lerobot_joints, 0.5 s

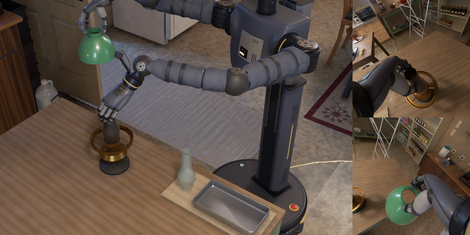R joints 99 54 -62 87 -115 95 -117, 619 -388 421, 16 26 -95, 85 -52 0, 52, tips 15 13 124, 21 80 125, 3 80 125, -12 73 122, -28 75 109. L joints 93 4 -85 54 64 -63 74, 730 -95 260, 6 -32 -94, -98 -20 1, 43, tips 16 -21 124, 21 -78 126, 4 -80 125, -12 -81 122, -27 -83 109. Torso joints 686. Camera 1307 1133 1288, -45 -64 -62, -82 58 0
{"right_j1.pos": 98.9, "right_j2.pos": 53.9, "right_j3.pos": -61.8, "right_j4.pos": 87.4, "right_j5.pos": -114.9, "right_j6.pos": 94.6, "right_j7.pos": -117.5, "right_grip.pos": 54, "right_thumb_x.pos": 15.2, "right_thumb_y.pos": 13.0, "right_thumb_z.pos": 124.4, "right_index_x.pos": 20.8, "right_index_y.pos": 80.1, "right_index_z.pos": 125.3, "right_middle_x.pos": 3.4, "right_middle_y.pos": 80.0, "right_middle_z.pos": 125.2, "right_ring_x.pos": -12.3, "right_ring_y.pos": 73.0, "right_ring_z.pos": 121.7, "right_little_x.pos": -27.6, "right_little_y.pos": 74.5, "right_little_z.pos": 109.2, "left_j1.pos": 92.9, "left_j2.pos": 3.6, "left_j3.pos": -85.1, "left_j4.pos": 53.8, "left_j5.pos": 63.6, "left_j6.pos": -63.1, "left_j7.pos": 74.0, "left_grip.pos": 45, "left_thumb_x.pos": 15.7, "left_thumb_y.pos": -21.2, "left_thumb_z.pos": 123.9, "left_index_x.pos": 20.9, "left_index_y.pos": -77.9, "left_index_z.pos": 125.7, "left_middle_x.pos": 4.2, "left_middle_y.pos": -80.1, "left_middle_z.pos": 125.2, "left_ring_x.pos": -12.3, "left_ring_y.pos": -81.1, "left_ring_z.pos": 121.7, "left_little_x.pos": -27.5, "left_little_y.pos": -82.7, "left_little_z.pos": 109.5, "t1.pos": 685.9}

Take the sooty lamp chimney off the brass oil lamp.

{"right_j1.pos": 99.0, "right_j2.pos": 53.8, "right_j3.pos": -61.8, "right_j4.pos": 87.4, "right_j5.pos": -114.9, "right_j6.pos": 94.8, "right_j7.pos": -117.5, "right_grip.pos": 39, "right_thumb_x.pos": 17.0, "right_thumb_y.pos": 41.5, "right_thumb_z.pos": 118.2, "right_index_x.pos": 20.3, "right_index_y.pos": 62.0, "right_index_z.pos": 122.3, "right_middle_x.pos": 4.4, "right_middle_y.pos": 67.0, "right_middle_z.pos": 122.2, "right_ring_x.pos": -12.3, "right_ring_y.pos": 72.5, "right_ring_z.pos": 121.6, "right_little_x.pos": -27.6, "right_little_y.pos": 74.3, "right_little_z.pos": 109.2, "left_j1.pos": 91.4, "left_j2.pos": 2.6, "left_j3.pos": -85.5, "left_j4.pos": 52.9, "left_j5.pos": 62.2, "left_j6.pos": -61.7, "left_j7.pos": 74.7, "left_grip.pos": 54, "left_thumb_x.pos": 14.6, "left_thumb_y.pos": -13.4, "left_thumb_z.pos": 124.0, "left_index_x.pos": 20.9, "left_index_y.pos": -80.7, "left_index_z.pos": 125.6, "left_middle_x.pos": 4.1, "left_middle_y.pos": -80.2, "left_middle_z.pos": 125.2, "left_ring_x.pos": -12.4, "left_ring_y.pos": -80.8, "left_ring_z.pos": 121.6, "left_little_x.pos": -27.5, "left_little_y.pos": -82.8, "left_little_z.pos": 109.4, "t1.pos": 686.1}
